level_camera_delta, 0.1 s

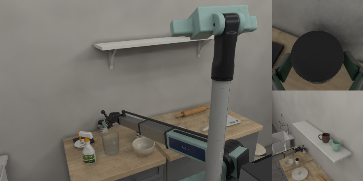R -324 845 1546, -58 64 50, 66 0 75, 96. Camera 890, -2 33 94, 100 5 0

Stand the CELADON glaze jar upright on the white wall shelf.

R500500500500500500460
